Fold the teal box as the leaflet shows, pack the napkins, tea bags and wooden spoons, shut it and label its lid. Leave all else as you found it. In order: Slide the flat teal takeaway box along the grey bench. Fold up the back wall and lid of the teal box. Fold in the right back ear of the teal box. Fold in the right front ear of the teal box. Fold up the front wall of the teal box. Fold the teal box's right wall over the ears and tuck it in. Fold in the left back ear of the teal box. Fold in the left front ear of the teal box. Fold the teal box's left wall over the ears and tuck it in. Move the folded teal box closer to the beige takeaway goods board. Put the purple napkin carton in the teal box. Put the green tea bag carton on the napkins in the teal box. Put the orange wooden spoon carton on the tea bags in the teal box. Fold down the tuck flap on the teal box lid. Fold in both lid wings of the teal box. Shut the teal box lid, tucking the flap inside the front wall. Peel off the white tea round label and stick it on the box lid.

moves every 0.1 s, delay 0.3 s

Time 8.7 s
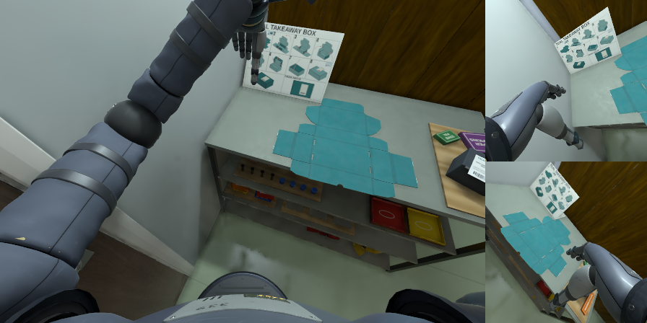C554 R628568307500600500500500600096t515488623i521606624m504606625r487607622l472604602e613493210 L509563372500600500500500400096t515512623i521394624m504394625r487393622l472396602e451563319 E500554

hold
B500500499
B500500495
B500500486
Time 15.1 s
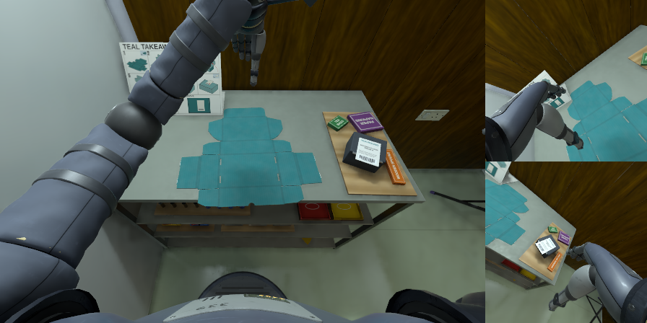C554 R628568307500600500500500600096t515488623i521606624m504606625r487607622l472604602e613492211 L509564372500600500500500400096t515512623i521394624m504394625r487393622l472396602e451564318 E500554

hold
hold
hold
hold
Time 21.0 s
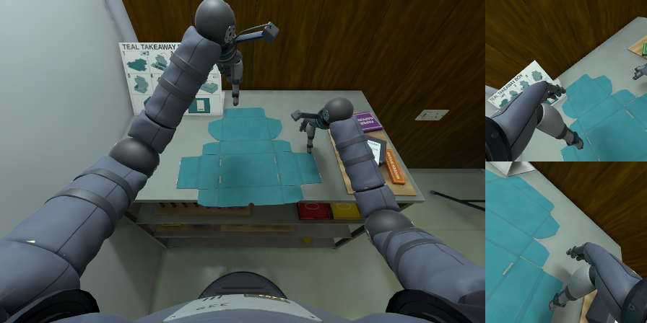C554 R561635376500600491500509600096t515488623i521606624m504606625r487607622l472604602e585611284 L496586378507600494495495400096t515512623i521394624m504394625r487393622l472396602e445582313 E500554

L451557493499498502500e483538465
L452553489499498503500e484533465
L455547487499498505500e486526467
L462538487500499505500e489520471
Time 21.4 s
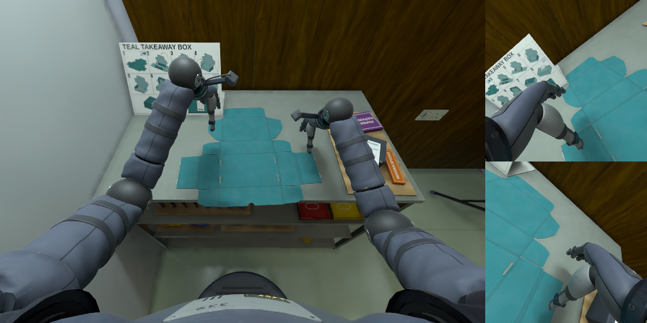C554 R561635376500600491500509600096t515488623i521606624m504606625r487607622l472604602e585611284 L476612378508599493496493400096t515512623i521394624m504394625r487393622l472396602e438602300 E500554

L470529488500499504500e491515477
L480519491499499503500e494509485
L489509496e497504493
hold
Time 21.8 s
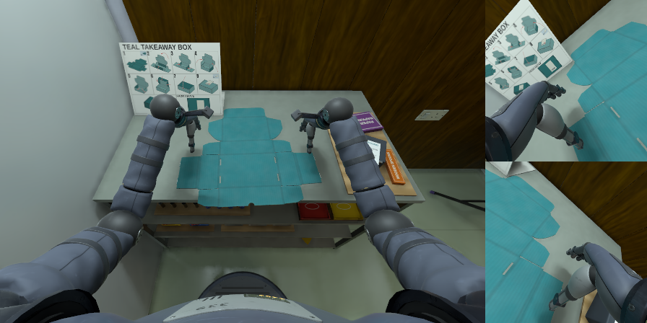C554 R562635376500600491500509600096t515488623i521606624m504606625r487607622l472604602e585611284 L457631372502600492499492400096t515512623i521394624m504394625r487393622l472396602e431614285 E500554

hold
hold
hold
R499510501t500502501i500498501m500498500r500498500l500498501 L500510501t500498501i500502501m500502500r500503500l500502501
R499519503t500510501i500490501m500489500r500489500l500492504 L500520503t500490501i500510501m500511500r500511500l500508504
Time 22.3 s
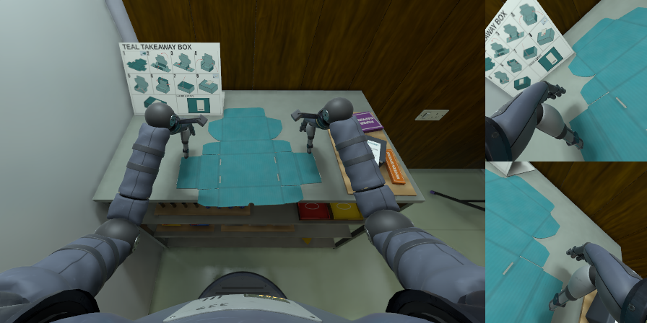C554 R561635376500600491500509600096t515488623i521606624m504606625r487607622l472604602e585611284 L453635371500600491500491400096t515512623i521394624m504394625r487393622l472396602e430616281 E500554

R500523504t500511501i500489501m500488500r500488500l500492504 L500523503t500489501i500511501m500512500r500512500l500508504
R500521504t500513500i500488500m500488500r500489500 L500521503501500501500t500487500i500512500m500512500r500512500
R500513502t500512500i500489500m500488500r500488500l501494503 L500513502t500488500i500511500m500512500r500512500l501506503
R500504500t500513500i500488500m500488500r500488500l501487503 Lt500487500i500512500m500512500r500512500l501513503
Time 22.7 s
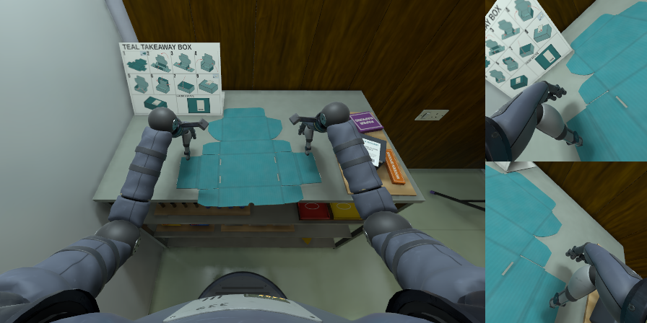C554 R561640377500600491500509600089t515494624i521598626m504599625r488599622l472599605e584612284 L453640372500600491500491400089t515505624i521402626m504401625r488401622l472401605e430617280 E500554

Rt500514500i500488500m500488500r500488500l500482502 Lt500486500i500512500m500512500r500512500l500518502
Rt500512500i500489500m500488500r500488500l500486501 Lt500488500i500511500m500512500r500512500l500514501
Rt500501500i500497500m500496500r500494500l500496500 Lt500499500i500503500m500504500r500506500l500504500
Rt501509499i500495499m500497499r500494500l500497500 Lt500491499i500505499m500503499r500505500l500503500
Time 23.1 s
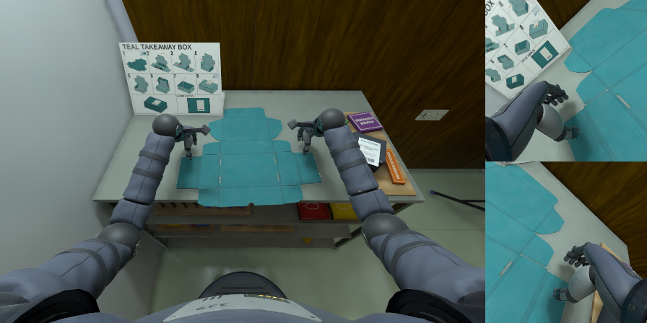C554 R561645378500600491500509600059t515510624i521583626m504584625r488584622l473587609e583613283 L453645372499600492500492400059t515490624i521417626m504416625r488416622l473413609e430618279 E500554

Rt502523495i500488498m500494499r500496500l500497500 Lt501477495i500512498m500506499r500503500l500503500
Rt500502500i500495500m500495500 Lt500498500i500505500m500505500r500503500
R500500500t500503500i500497500 Lt500497500i500503500
R500506499t499491502i500503501 L500506499t499509502i500497501
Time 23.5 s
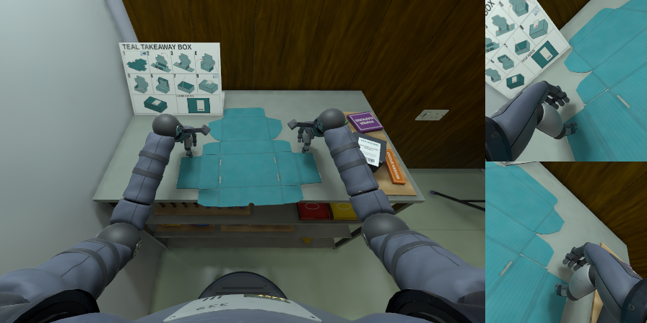C554 R561645378500600491500509600040t516521624i521575625m504576625r488575622l472577609e583613283 L453645372499600492500492400040t515479624i521425625m504424625r488425622l472423609e430618279 E500554

R499514497 L499514498
R499517496 L499518497
R500516497i500501500 L500516497i500499500
R500514498 L500513498
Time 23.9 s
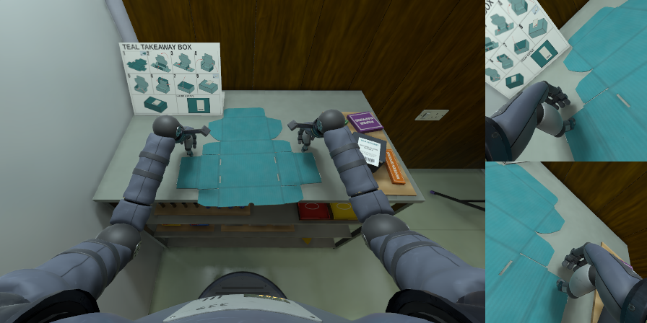C554 R561647378500600491500509600031t516525624i521570625m504572625r488572622l472575609e583613283 L453647372499600492500492400031t515475624i521430625m504428625r488428622l472425609e430618278 E500554

R500512499 L500511499
R500507499 L500507500
hold
hold
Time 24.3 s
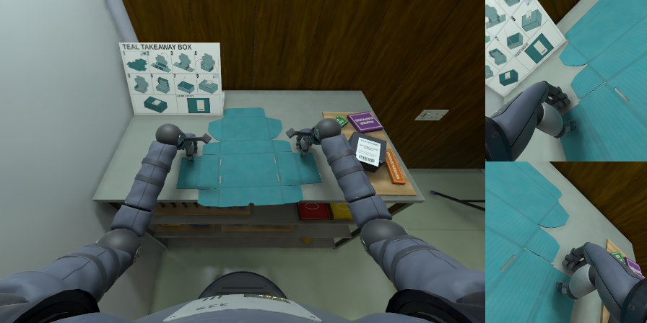C554 R561653377500600492500508600034t515522624i521571625m504572625r488572622l472575609e583615280 L453653371499600492500492400034t515478624i521429625m504428625r488428622l472425609e430620276 E500554

R500504495 L500504495498500500500
R500501489i500501501 L501502489i500498501
R501501480 L501501482
R502501473499500500500 L502501477
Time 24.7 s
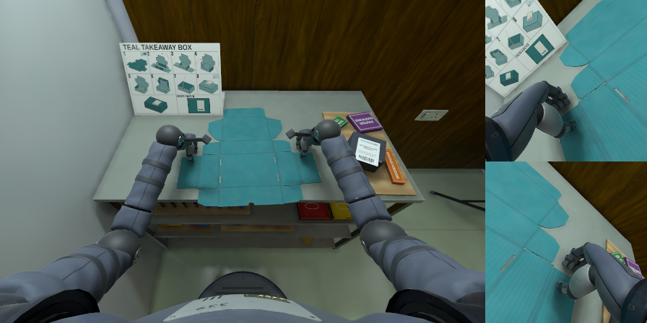C554 R561653377500600493500507600034t515522624i521572625m504572625r488572622l472575609e583615280 L453653372500600493500493400034t515478624i521429625m504428625r488428622l472425609e430620276 E500554

R503501468i500497500 L502502474i500503500
R503502466 L502502473
R503502465 L502502473i500503500
R502501465 L502502473
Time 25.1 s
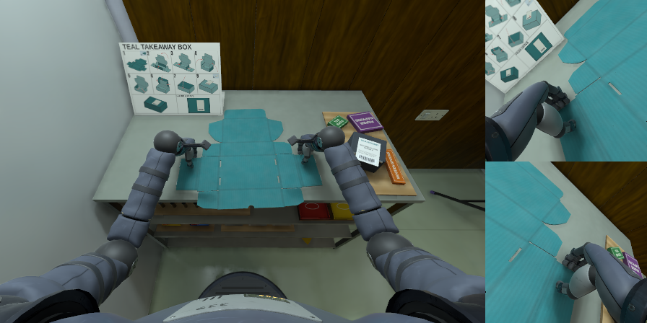C554 R562653368500600493500507600035t515522624i521573626m504572625r488572622l472575609e585618274 L453653364500600492500492400036t515478624i521426626m504428625r488428622l472425609e429622270 E500554

R502501469i500498499 L502502475i500503499
R502500476t500504500i500497499m500496500r500496500l500496500 L502500479
R502493488500498500500m500495500r500495500 L501492488i501503499
R502484500501495500500t500504500i500501500m500495500r500495500l500495500 L501483497500501500500
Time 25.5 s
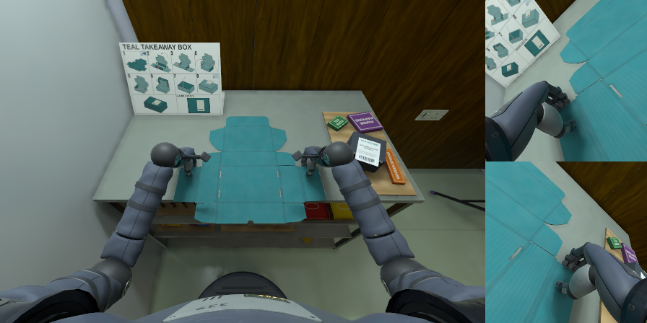C554 R563653353500600493500507600035t515522624i521572626m504572625r488572622l472575609e590621261 L454653353500600492500492400035t515478624i521427626m504428625r488428622l472425609e427625261 E500554

R504478509504491501500t500504500i500501500m500495500r500495500l500495500 L506477496501504499500i500499500
R506479513506487503500m500495500r500495500l500495500 L512477488502508498500
R506487513507485504500t500504500i500501500m500495500r500495500l500494500 L518486478505512498500
R507495513508485504500t500504500m500495500r500495500l500494500 L522498471506515497500
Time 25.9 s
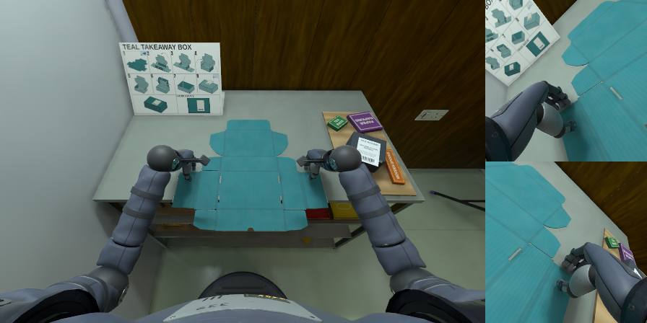C554 R563648350500600494495506600027t515526624i521571625m504567625r488567622l472570609e594621256 L455648348500600492499492400034t515478624i522430625m504428625r488428622l472425609e426626258 E500554

R506499513508486505500m500495500r500495500l500494500 L524504468506516497500
R506500513508486506500t499503500m500495500r500495500l500494500 L524504469507516497500
R507501513508485505500t499504500m500495500r500494500l500494500 L524504470507516496500
R507501513509485505500m500495500r500494500l501494500 L523504470506516496500
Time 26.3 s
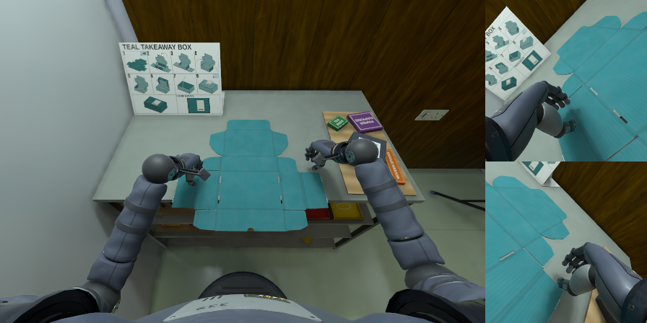C554 R566644356495600504473494596020t516531624i521572625m504560625r488561622l472562609e600617258 L463644338502600500479500402034t515478624i521429625m504428625r488428622l472425609e424627251 E500554

R506500513509486505500t500504500m500495500r500494500l501495500 L523504469506516497500
R506500513508486505500t500504500m500496500 L523504469506516497500
R507500514508485505500t500504500m500497500 L523505469506516496500
R507500514508485505500t500504500 L523505470507516496500
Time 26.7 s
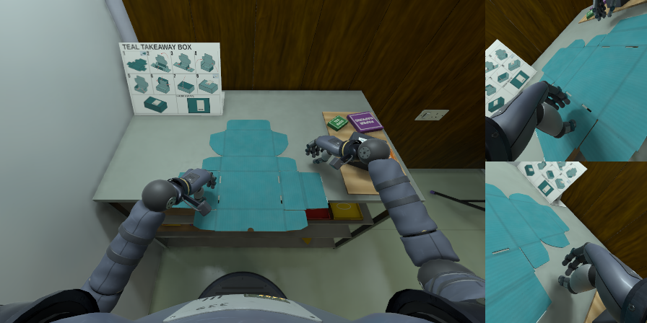C554 R568644362485598514453480586013t515535624i521572625m504554625r488553622l472555610e605613259 L474645325508599509457511411034t515478624i521429625m504428625r488428622l472425609e419626237 E500554

R506500514508485505500t500504500 L523504470507516497500
R506501514508485505500r500503500l500502500 L522504471506515497500
R506501514508485505500t501509496i500495499m500497498r500505500l500504500 L517503477504512497500
R506500513508486505500t500502500i500497500m500500499r500500499l500500499 L511502485503509498500
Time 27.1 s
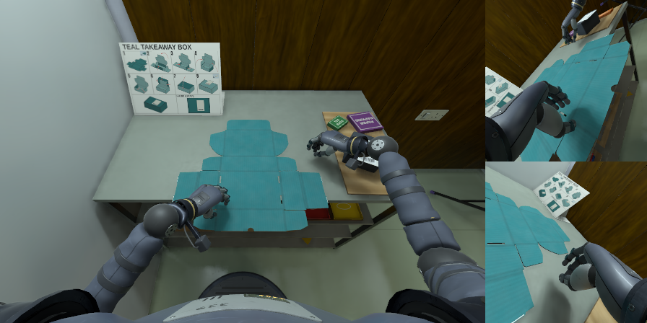C554 R571644369473594521438466571006t515540624i521572625m504550625r488551622l473553610e606611264 L485647312516597516437523426034t515478624i521429625m504428625r488428622l472425609e413623227 E500554

R505500511507490503500i500496501m500501500r500498500l500498500 L506502492
R503500507505493502500i500497501m500500501
R501500503502496501500i500495500l500499500
Ri500494500m500499500
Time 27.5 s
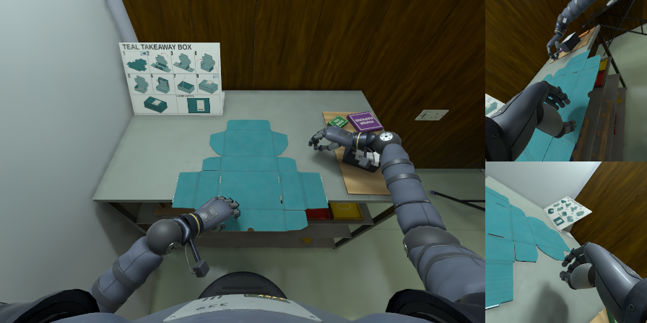C554 R573644375461589525428454551001t516544624i521569625m504551625r488553621l473554609e602609274 L492648303522596519427529439034t515478624i521429625m504428625r488428622l472425609e408620224 E500554

Ri500494500
Ri500494500
Ri500494500 Lt501500500i500499501
Ri500494500 Lt515495501i501488501m500495502r500499500
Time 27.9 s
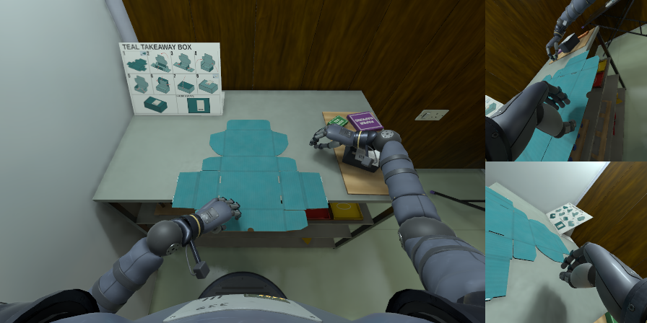C554 R574644376458587526426451546000t515543624i521563626m504551626r488551622l473553609e600607279 L492648303522596519427529439034t515478624i521429625m504428625r488428622l472425609e408620224 E500554

Ri500494500 Lt541474492i502467497m500478504r499488501l499496500
Rt500502499i500495499m500499499 Lt550454477i504444483m500444495r498470500l494482497
Rt502518492i499490495m500495497 Lt535440461i504447476m500431479r496442486l490467488
Rt504531484i499484492m501492495 Lt500440455m500447474r496444477l490462479
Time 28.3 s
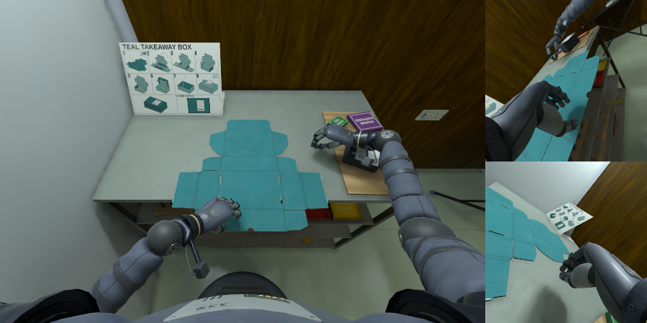C554 R574644376459587526426451547000t515543624i521556626m504550626r488551622l473553609e600607279 L492648303522596519427529438037t524475625i522421626m504425627r488427622l472425609e408620224 E500554

Rt505537479i498480490m501490495 Lt488462470r497463478l494475484
Rt505533480i498481491m501491495 Lt491484487i501493492m500491491l498490492
Rt504528481 Lt494495497i501495494r500495494l499494494
Rt504523484i498483492m501493496 L500501501t496498500l499495495
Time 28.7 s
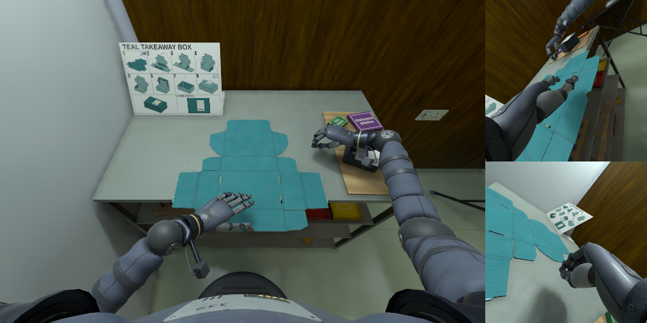C554 R574644376459587526426451547000t515549622i523554625m504549624r488551622l473553609e600607279 L492648303522596519427529438034t566406581i526363603m504352607r483364606l462387594e408620224 E500554

Rt503515490i501485494m501495498 L501508505501499499500
Rt501506495i499491497m501498499 L502516511501497498500
Rt499487506i498506503m500503502 L503523516502496498500
Rt498481508i500508503m499505502 L504527520503495498500
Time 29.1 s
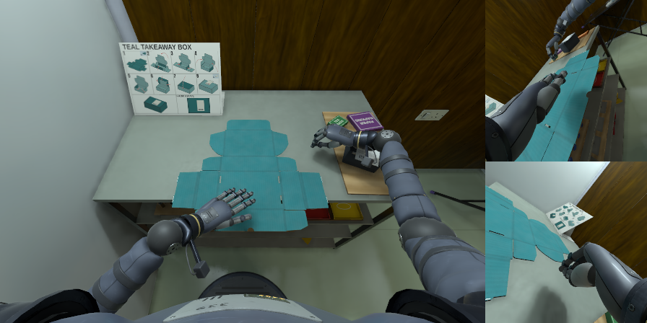C554 R574644376459587526426451547000t515560616i525548623m504546623r488551622l473553609e600607279 L492649303522596519427529438029t557396574i527357597m504347602r483356597l460378586e408620224 E500554

Rt498482508 L504529520502495498500
Rt498482508i501506501 L503526518502495497500
Rt498483508 L501522511502497498500
Rt498483508i501507500 L500518504502499499500
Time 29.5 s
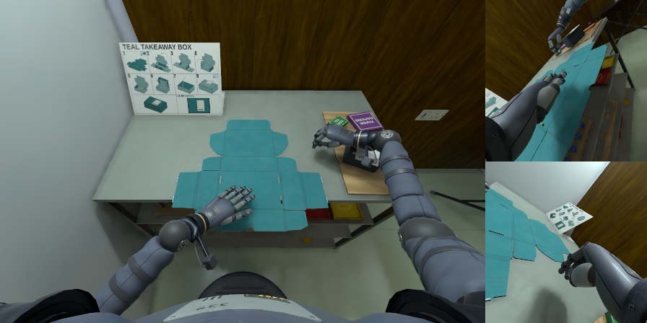C554 R574644376459587526426451547000t514561615i523550624m504545623r488551622l473553609e600607279 L494660311524594523432533435029t556396574i527357597m504347602r483355597l460377585e412622224 E500554

Rt498483508i502507501m499506502 L500514501503500499500
Rt497483508 L501512501505500499500
Rt497483507 L500510503510500500500
Ri502506503 L500509505513500501500i500500501m501501502
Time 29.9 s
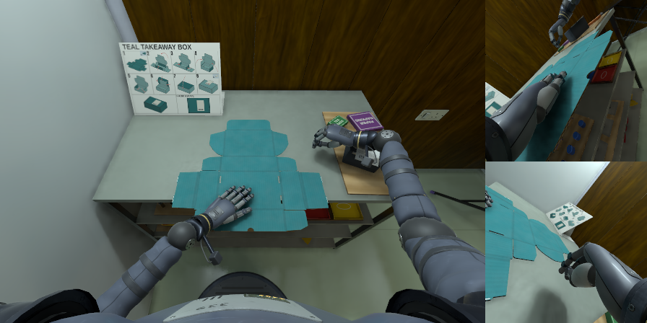C554 R574644376459587526426451547000t514560616i523550622m504545622r488551622l473553609e600607278 L494669315525593527435537433029t556396574i527357597m504346601r483355597l460377585e415624226 E500554

L500509506515500501500i500501502m501501502r500500501
Rt496484506 L500509506516500501500m501502502
L500508507516500502500m501500500
Rt496485505 L499508508515500502500m501501501
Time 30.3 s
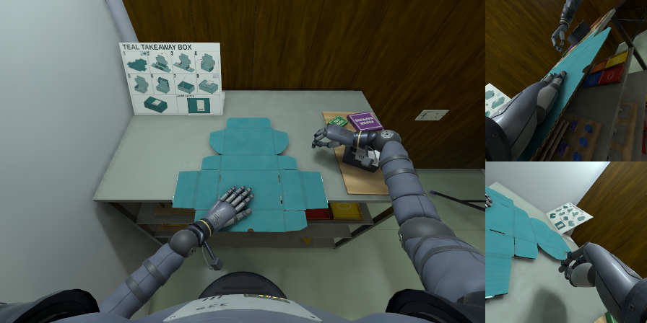C554 R574644376459587526426451547000t514558617i524552624m504546622r488551622l473553609e600607279 L495671318527587542436549441031t556396573i527355595m504345601r483355597l460377585e415624225 E500554

L499508508515500502500i500502503m501502503r500500499
R499501501i502504502 L500507509516500502500t500501502m500502502
R493503503498499501500t495486505 L500507509516500502500i500504504m500503503r500501501
R485506505496498502500i501502501 L499506509515500502500i500505505
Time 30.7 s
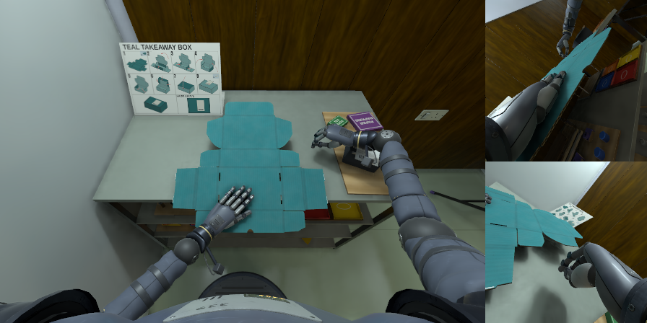C554 R574644376459587526426451547000t515556617i525553624m504546622r488551622l473553609e600607279 L494673321527573562436562455031t556395573i527355595m505345600r483354597l460377585e417625224 E500554

R477509507493498502500 L499506509512499502500t501502502m501506506
R472511509492498502500i499499500 L499506507508499502500i500502502m501501500
R469510509493497503500i498498499 Lm501501499
R469510508494497504500i497498499 Lm501500498
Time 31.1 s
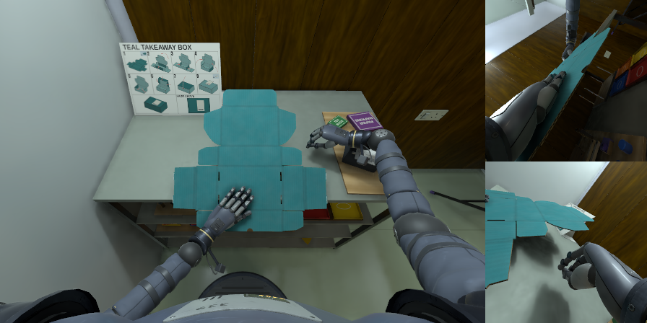C554 R569645377457588521426452547000t515551620i527557626m504546622r488551622l473553609e598607281 L495673325527556578436572471029t555396574i526357597m504347603r483355597l460377585e421626226 E500554

R468509506497498504500i498498499 Lt500501502i501502502m501500498
R468507505500498504500 L499505503499499502500m501501498
R468505504501498504500m499505502 Lm501501498
R468504503500499503500 Lt501501502m501502500
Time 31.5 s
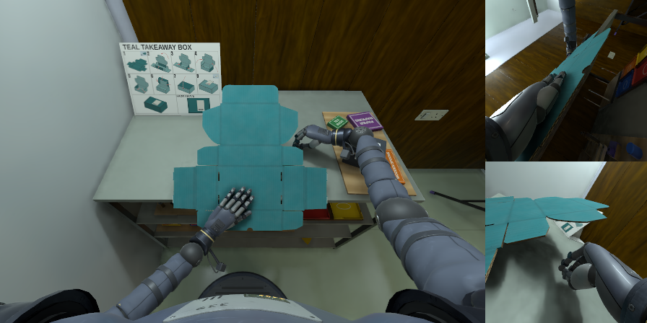C554 R555650380451587511427453549000t515550620i524556626m503547622r488551622l473553609e590605290 L495673326527551582436573476029t555396574i526357597m504347603r483355598l460377585e423627228 E500554

R467504502500499502500 Lm501501498
R468503501501499502500 Li501503504m501500499
R473502500501499502500t495492502 L499504502t502502501m501501500
R480501501501499501500 L499504502498499502500m500501503
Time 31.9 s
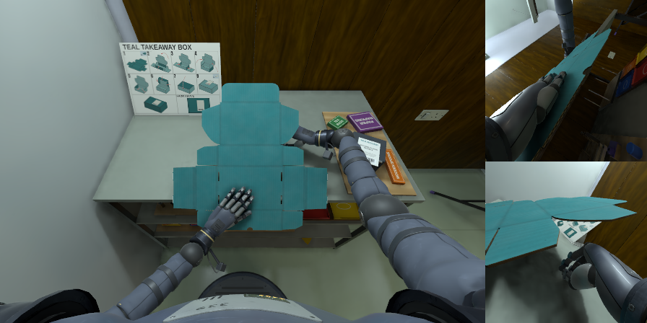C554 R541652381447584510428449547000t515550620i524556626m503547622r488551622l473553609e582606292 L495673326527551582436573476030t555396575i527356596m505347600r483355597l460377585e423627228 E500554

R488500501i499498499 L499504500495499502500t502501501i501504505
R495501501501499501500 L499504499492499502500t501501502m499500503
R497501500502498501500 L499503497488499503500
R497500501502497501500t495486503i500497500m499505503 L499503496485499503500t501501502i501503503r499501501
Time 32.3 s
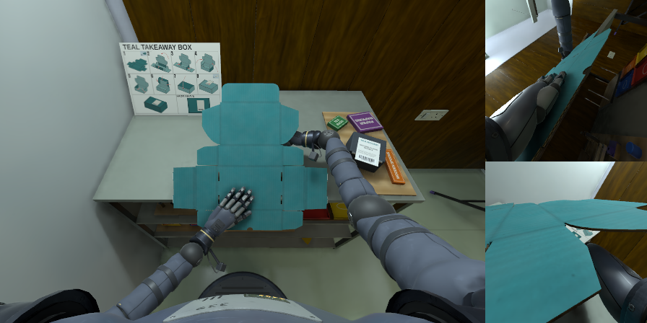C554 R530652381445583510428447545000t515549619i524556625m503547622r488551622l473553609e576608293 L495673326527552581436573475030t555396574i527355596m505347600r483355597l460377585e423627228 E500554

R496501501503497502500 L498503496484498503500t503502502
R495501501504497502500t495487503 L498503496483498504500i501503504m499502503
R496501499504497502500t499493502i499498500 L498503495482499504500i501505506
R496500499505496503500t501497501 L498504495482499504500i501505506m499504505r500503503l500500499
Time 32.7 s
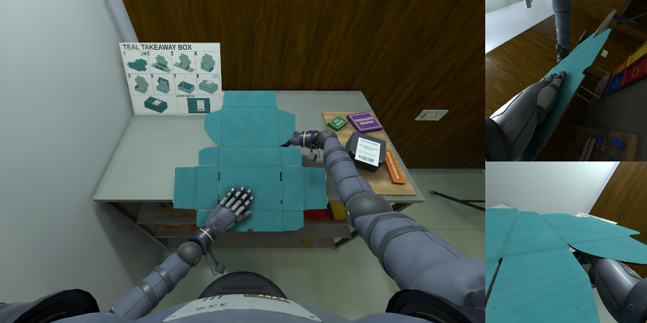C554 R528652381443582511428444541000t514545621i524554625m503549624r488551622l473553609e574607294 L495673324527564572436568463031t555396574i527355595m505345600r482355597l460377585e420626226 E500554

R496500498506496503500t502495501i499500500 L499504496482498505500t501500500i501505505r500503504l500500499
R496500497506497502500t503512496i498494497m501496498 L499505496481498505500t498499499m499505506l500501500
R498501496505498501500t505528488i498486493m502491496 L498506495480499505500i501506506m499506507
R499500496505498501500t507536480i498481490m502489494 L498507495480499506500t500499499i500507508m499507508r500506507l500501502e509504502
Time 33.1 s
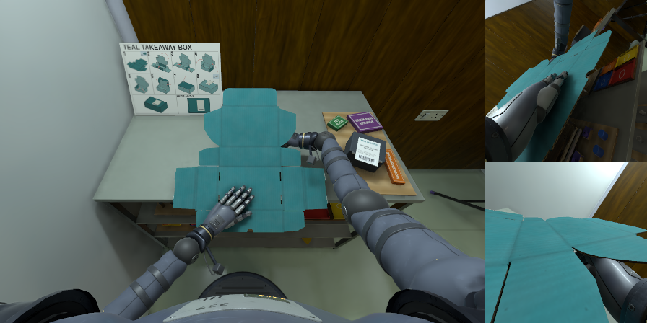C554 R526652381439578514428439533002t511534623i523552625m502552625r488551622l473553609e572606296 L494672320525578557435557450034t558398576i527354595m505343598r482353594l460377584e418625224 E500554

R500500497505498501500t505525486i497487493m501492496 L498507495479499507500t499499499m499508509r500507509
R500501498504499501500t503512494i497493497m501494497 L498507495478499507500t499499499m499509510
R500501499503500501500t503503498i501496499m502496498 L498509496480500507500i500508509m499508509r499508509l501502503
R500500499502500500500t501496501i502500501m502498499 L498511496483500506500i500509509m499508510r499507508
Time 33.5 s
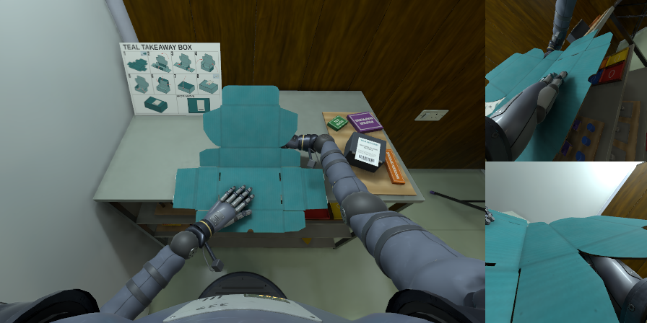C554 R525651379437576517429435525000t513549618i522546622m502549624r488551622l473553609e572607295 L494671317524588540435545439033t557397575i527355594m505342596r482351593l460376583e418624223 E500554

Rt500488504i501504503m502500501 L498512497m499508509r499507508
Rt499488503i500504502 Li500510510m499509510r500508509l500501501
Li500509510m499510511r500509509l500501501
Ll500501501
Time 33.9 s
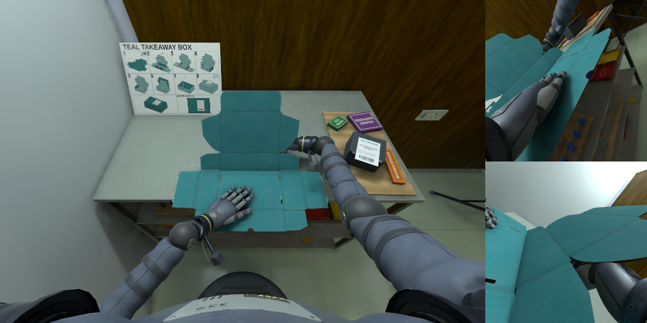C554 R524651378436574519429433522000t513547618i523547624m503549624r488551622l473553609e572609293 L494669315522594525434534433032t556396574i527355594m504343598r482353595l460377586e418625225 E500554

Rt501512496i499493497m500496497 Li500509510m499510511r500509509l500500499
R500498497500498498500t504528488i498485492m500492495 Li500510510m499511511l500499499
R500494491499495496500t505533482i497482490m501491494 Lm499511512
R499489484498492492500t504522489i501487494m501493496e515504490 Li500510510m499512512l500499499
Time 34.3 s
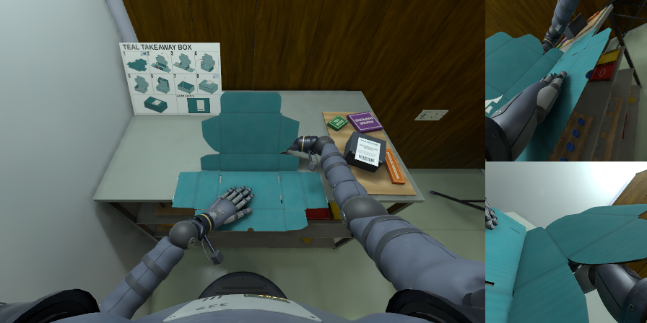C554 R524651378436574519429433522000t513536621i523550625m504549625r488551622l473553609e572609293 L494669315522594525434534433031t556396574i527355595m504345599r482355596l460378587e419625225 E500554

R498486479498490489500t504513494i504492497m502495498 Lr500508509
R498485476498490490500t503504498i505496499m501497499 Lm499512512
R498486475498491491500t502496501i505501501m501500500 Li500510510
R498488475499492491500t500491502i501504502m500501500 Lr500508508
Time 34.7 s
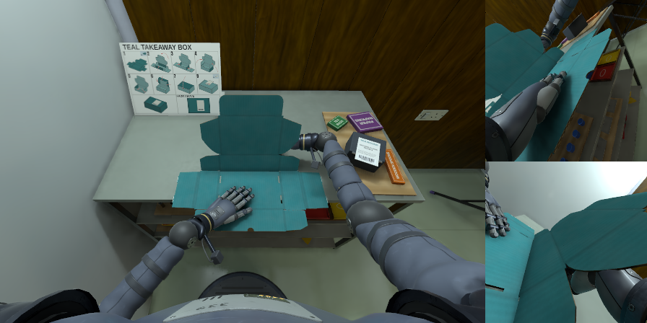C554 R524647371443581511420442514000t510544619i517549624m502549625r488551622l473553609e577610289 L494669315523594525434534433030t556396574i527357596m504346601r482355597l460377585e418625225 E500554

R498490476499493492500 Lm499512512r500507507
R498493478499496491500t500501499i499498499m500498499
R499497481499499489500t503519492i498488494m501494497 Lm499512512
R498500482499501488500t505529486i498483491m501491495
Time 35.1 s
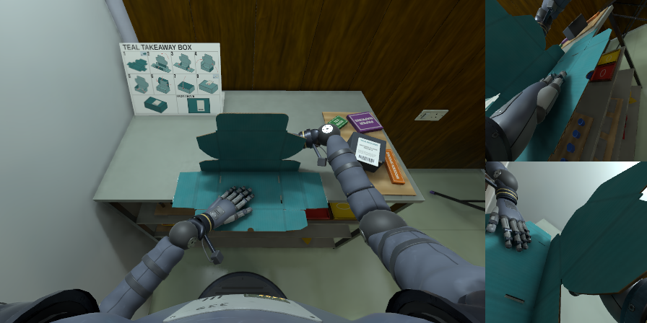C554 R524642360452588503413452505000t512539620i523551626m503550625r488551622l473553609e582612285 L494669315523594526434534433030t556396574i527357597m504346601r482355598l460377585e418625225 E500554

R499504482499503488500t505527486i498485491m501492495 Li500509510m499512513
R499508483499504491500t506526486i498485492m502491495 Lr501507507
R499511484499504495500t508526486 Lm500513513
R500513487499504498500 Lm500511511
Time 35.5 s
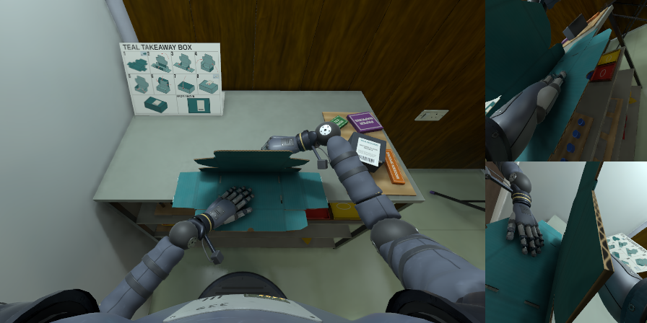C554 R524641351467594502406467505000t511545618i519546623m502549624r488551622l473553609e588613280 L494669315523594525434534433030t556396574i527357597m504346601r482355598l460377585e419625225 E500554

R501513491499503499500t508525486i499484491m502489494 Li500510510m499511512
R502506498499502500500 Li500510510m499511511r500506506
R503499507499502501500t507522488i499485493
R506493517498502504500t505515492i499489495m503492496 Lm499512511
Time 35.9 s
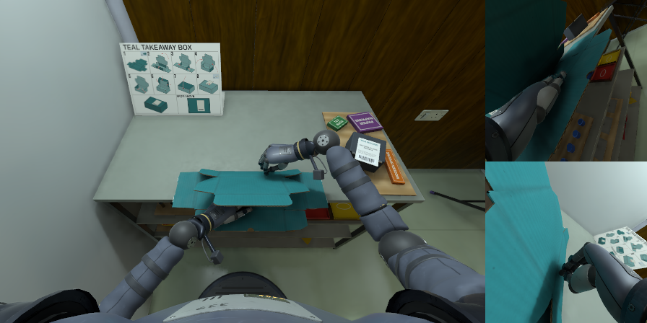C554 R524644346474596504404474511000t512547619i520546623m503551625r488551622l473553609e591615274 L494669315523594526434534433030t556396574i527357597m505346601r483356598l460377585e418625225 E500554

R510490527498502506500t504507496i501493497m503494497 Li500510509
R513493532496502507500t502500500i501498500m502496499 Lm499511510r500505505
R516499532493503508500t501492502i500503501m500498499 Li500509508m499511510
R520506529492503508500t500492502i499503501 Li500507507m499511509r500504504
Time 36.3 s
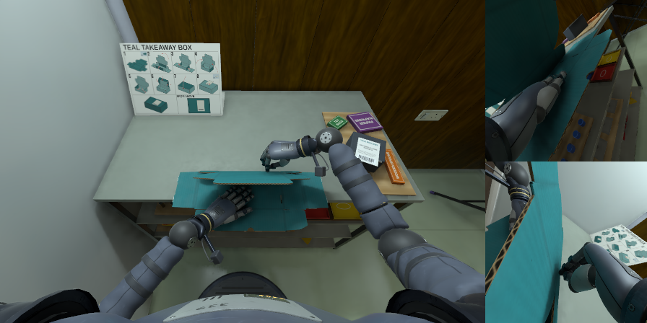C554 R525642350470595504406470515000t512547619i521547624m503551625r488551622l473553609e591615276 L494668316523594526434535433029t556396574i527357598m504347603r482356599l460377585e418625226 E500554

R523510525492502507500m500499500 Lm499510508
R526512520493501507500 Li500507507m499509507r500504504
R527514516494501506500 L497514497
R529514511495501505500m500499499 L497507497i500508508m500509508r501504505
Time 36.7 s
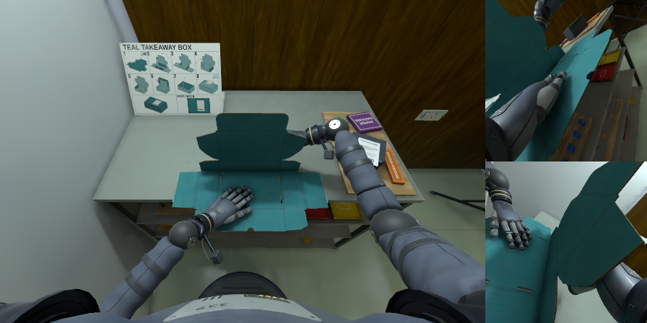C554 R533642362459591495410461521000t512541620i522547625m504550625r488551622l473553609e588610285 L494669315523594526434534433029t556396574i527357597m504346602r482356598l460377585e418625225 E500554

R530514507496501504500 L497498497m500508508
R527512504498501503500t502513495i500495498m500496497 L496488498493501505500
R520508502499500503500t504527487i498487493m501492495 L494479499495503505500m500506507
R510505500499500501500t505530484i498486492m501491495 L487468500496506504500i500505504m500506506r500499499
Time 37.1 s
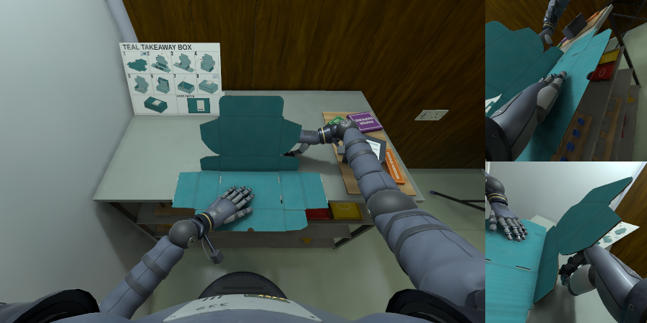C554 R545647367451586488415455526000t512539621i522547625m504549625r488551622l473553609e585603293 L494668315522595524434532432029t556396574i527357598m504347601r482356598l460377585e418625225 E500554

Rt504519491i500491496m500493497 L482460501497510503500i500496496m500497498r499497496
R500501500t504510495i504495498m500495497 L479458501497512502500i500493493m500493494r499497496
Rt502501499i502500500m500497498 L479460501498512502500m500493493r500498497e468484528
Rt500492502i499508503m501499499 L484469501498509502500i500496496e477486521
